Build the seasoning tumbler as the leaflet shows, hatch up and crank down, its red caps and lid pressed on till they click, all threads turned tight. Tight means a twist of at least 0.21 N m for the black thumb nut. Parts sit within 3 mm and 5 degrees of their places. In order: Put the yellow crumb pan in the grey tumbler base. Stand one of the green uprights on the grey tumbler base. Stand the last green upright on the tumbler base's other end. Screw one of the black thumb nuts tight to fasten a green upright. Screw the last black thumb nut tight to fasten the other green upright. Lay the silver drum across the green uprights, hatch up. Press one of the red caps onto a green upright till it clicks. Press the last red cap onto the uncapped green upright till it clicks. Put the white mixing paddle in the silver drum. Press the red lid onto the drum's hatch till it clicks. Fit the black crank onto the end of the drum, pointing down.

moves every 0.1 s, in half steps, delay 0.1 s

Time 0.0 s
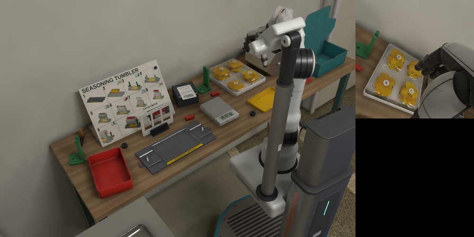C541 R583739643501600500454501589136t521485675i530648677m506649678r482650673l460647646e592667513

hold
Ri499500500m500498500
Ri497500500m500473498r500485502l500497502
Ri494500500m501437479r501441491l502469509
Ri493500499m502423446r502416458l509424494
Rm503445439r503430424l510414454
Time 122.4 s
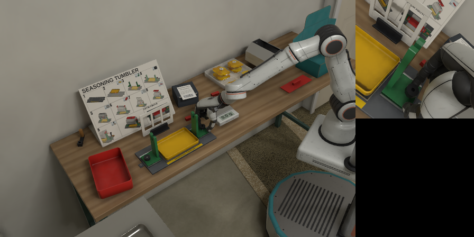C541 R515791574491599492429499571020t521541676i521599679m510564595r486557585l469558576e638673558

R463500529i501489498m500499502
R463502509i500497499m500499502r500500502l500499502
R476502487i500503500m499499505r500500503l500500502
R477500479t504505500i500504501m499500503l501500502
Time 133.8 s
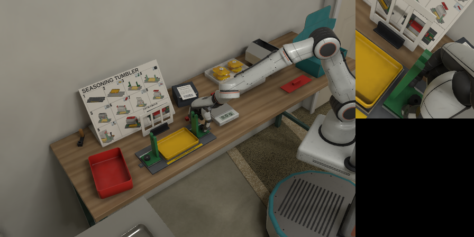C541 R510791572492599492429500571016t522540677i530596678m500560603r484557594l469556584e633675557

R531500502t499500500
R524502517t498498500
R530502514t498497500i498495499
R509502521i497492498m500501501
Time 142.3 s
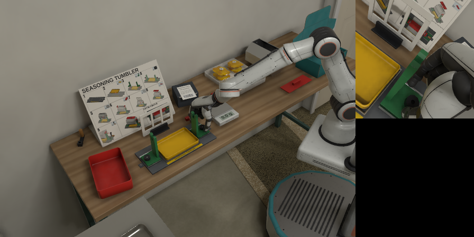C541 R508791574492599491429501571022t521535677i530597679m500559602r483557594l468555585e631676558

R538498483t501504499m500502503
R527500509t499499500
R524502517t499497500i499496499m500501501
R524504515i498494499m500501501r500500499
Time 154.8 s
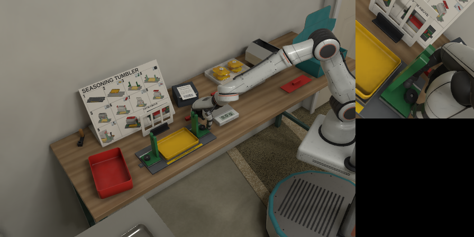C541 R511791574500600500429500571003t501549676i541585678m509562600r486557589l469558580e630677556

Rt511513498i493487496
Rt511507500i495492498
Rt511506499i495493497
Rt512506499i494493497
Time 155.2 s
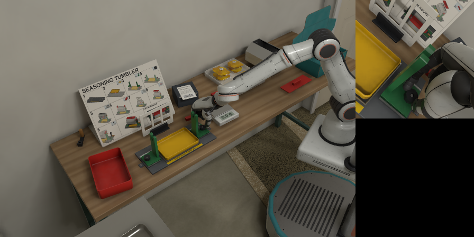C541 R511791574500600500430500571000t504553676i538581677m509562600r486557589l469558580e630677556

Rt514506498i493493497
Rt515506498i492493497
Rt517507497i492493496
Rt518508497i493492496
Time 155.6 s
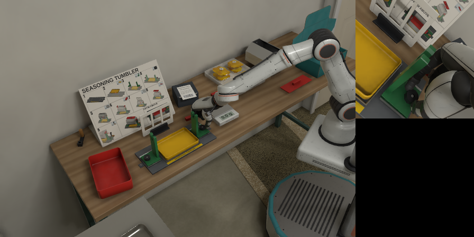C541 R511791574500600500429500570002t506549675i531584678m509562600r486557589l469558580e630677556

Rt518510497i494491496
Ri496490497
Rt512496501i496504500
Rt511493501i497507500
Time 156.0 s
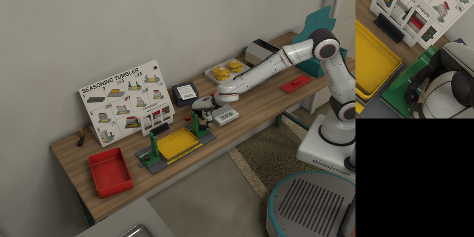C541 R511791574500600500429500570007t511546675i524588678m509562600r486557589l469558580e630677556

Rt508494501i499506500
Rt495498500i506502500
Rt486503500i513497500
Rt482508500i517492500
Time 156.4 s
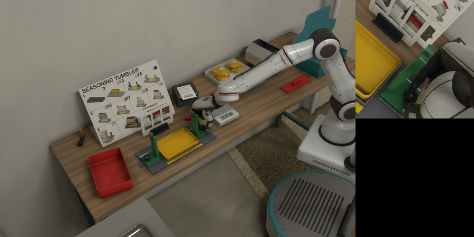C541 R511791574500600500429500571017t517540676i526594678m509562600r486557589l469558580e630677556

Rt486510500i513491500
Rt496510500i505491500
Rt505512499i496489498
Rt510513498i493487496
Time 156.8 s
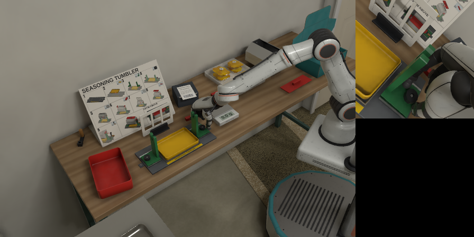C541 R511791574500600500429500571001t502551676i541583678m509562600r486557589l469558580e630677556

Rt511508499i494491497
Rt512507499
Rt512507499i494492497
Rt513507498i493492496
Rt514507497i492492496
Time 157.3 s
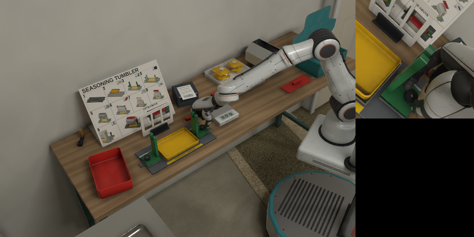C541 R511791574500600500429500571000t505551676i537583678m509562600r486557589l469558580e630677556

Rt515508497i492492496
Rt516509497i493491496
Rt516510497i493490496
Rt516511497i495489497
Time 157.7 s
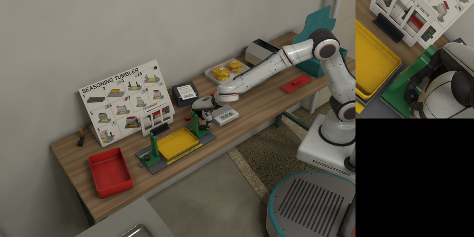C541 R511791574500600500429500571005t509548675i528587677m509562600r486557589l469558580e630677556

Rt512510498i497489497
Rt511503499i498496498
Rt511495501i499504500
Rt510493501i499506500
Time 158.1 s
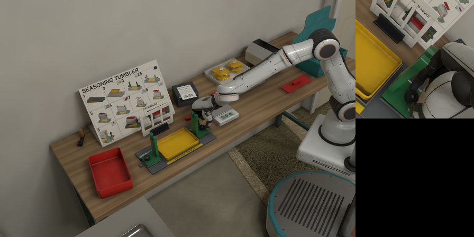C541 R511791574500600500429500570008t512546675i523589678m509562600r486557589l469558580e630677556

hold
hold
hold
hold
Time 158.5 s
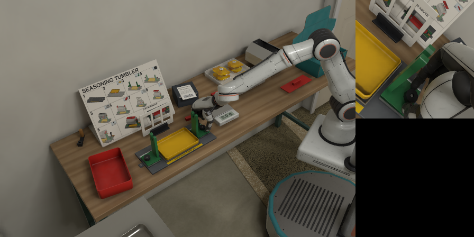C541 R511791574500600500429500571018t521539676i522595678m509562601r486557589l469558580e630677556

Rm500500501
Ri499500500m500500503r500500503l500499502
hold
Rt500496500i500503500m499500503r500500503l500500502
Ri500504500m499500503r500500502l501500502
Ri500503500
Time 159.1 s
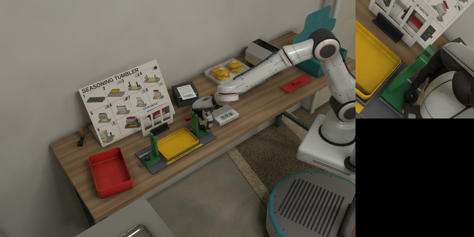C541 R511791574500600500430500571022t521536676i522597678m509562604r486557593l469557583e630677556

Rm500500501l501499501
R502498498l500499501
R502488498t500499501
R500474498
R500464498
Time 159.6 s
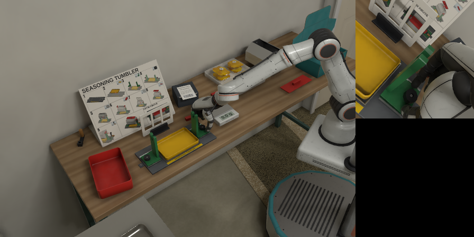C541 R511789574500600500430500571024t521534677i522598678m509562606r486557594l469556584e631676556

R500462498
R502466498
R501472496
R499484496
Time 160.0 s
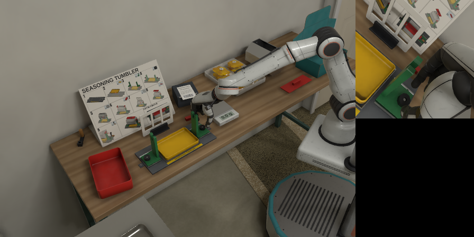C541 R511782574500600500430500571025t521534677i522598678m509562606r486557594l469556584e634675556

R499494496
hold
hold
Rt500498500i499504500
Rt500480502i499524499m499503510r500500505l501499502
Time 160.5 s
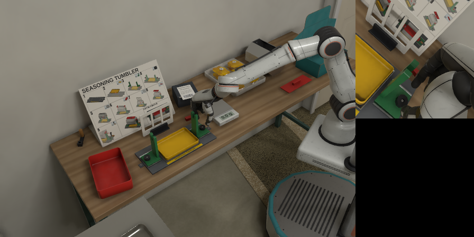C541 R511780574500600500430500571025t521534677i522598678m509562606r486557594l469556584e634675556

Rt499451498i500556489m497534544r498512536l501499521
Rt499431484i502566479m496588552r494557563l496524554
Rt498438475i508559472m498605532r495606550l489583556
Rt498462476i505532479m500588498r499607514l483620510
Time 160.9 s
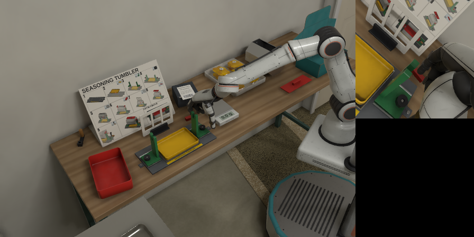C541 R511780574500600500430500571136t520475671i523661664m505620660r485588649l468564627e634675556

Rt501482484i506515488r499567489l490592481
Ri503504496m500517492r502525489l498541474
Rt502497496m500505497r500513492l502510489
Rl500506492
